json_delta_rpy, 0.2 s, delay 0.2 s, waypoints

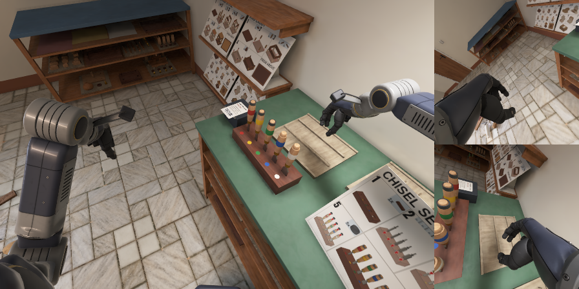R 623 -345 221, -4 12 -99, 100 -5 -5, 33, tips 15 23 124, 24 71 125, 6 71 125, -10 40 66, -22 39 59. L 460 309 272, 0 0 -100, -91 -42 0, 17, tips 15 -25 125, 15 -69 126, 6 -43 74, -10 -41 66, -21 -39 59. Base. Camera 111 3 716, 65 3 -76, 4 -100 0

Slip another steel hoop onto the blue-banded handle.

{"right": {"position": {"x": -17.0, "y": -46.7, "z": -19.0}, "rotation": {"roll": 0.5, "pitch": 0.1, "yaw": 3.0}, "grip": 0.34, "thumb": {"thumb_x": 0.1, "thumb_y": 0.3, "thumb_z": 0.0}, "index": {"index_x": -0.1, "index_y": -0.8, "index_z": -0.1}, "middle": {"middle_x": 0.0, "middle_y": 0.1, "middle_z": 0.0}, "ring": {"ring_x": 0.0, "ring_y": 0.0, "ring_z": -0.2}, "little": {"little_x": 0.0, "little_y": 0.1, "little_z": 0.1}}, "left": {"position": {"x": 0.2, "y": 0.4, "z": -0.3}, "rotation": {"roll": 0.0, "pitch": 0.1, "yaw": -0.2}, "thumb": {"thumb_x": 0.0, "thumb_y": 0.7, "thumb_z": -0.5}, "index": {"index_x": 0.3, "index_y": -0.4, "index_z": -0.3}, "middle": {"middle_x": -0.1, "middle_y": -0.1, "middle_z": 0.2}, "ring": {"ring_x": 0.0, "ring_y": 0.0, "ring_z": -0.5}, "little": {"little_x": 0.3, "little_y": -0.1, "little_z": -0.1}}, "base": {"forward": -0.5, "left": -0.6, "turn_left": 0.0}}
